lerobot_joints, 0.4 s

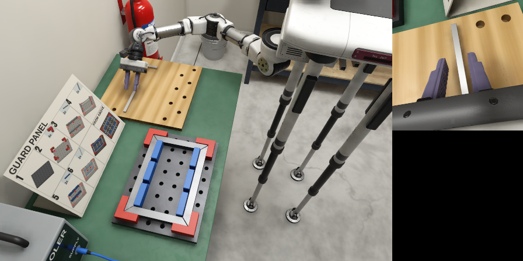R joints 40 85 -83 85 -59 66 -55, 809 187 78, -4 73 -68, 100 5 0, 30. Torso joints 622. Base. Camera 280 952 999, 16 -55 -82, -96 -29 0
{"j1.pos": 39.8, "j2.pos": 84.5, "j3.pos": -83.0, "j4.pos": 85.0, "j5.pos": -59.2, "j6.pos": 66.1, "j7.pos": -54.6, "grip.pos": 27, "t1.pos": 622.5, "forward.pos": 0.0, "left.pos": 0.0, "turn_left.pos": 0.0}

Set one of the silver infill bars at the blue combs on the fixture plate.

{"j1.pos": 39.1, "j2.pos": 82.3, "j3.pos": -84.9, "j4.pos": 85.1, "j5.pos": -61.0, "j6.pos": 64.0, "j7.pos": -55.2, "grip.pos": 27, "t1.pos": 622.5, "forward.pos": -0.1, "left.pos": 0.1, "turn_left.pos": 0.0}
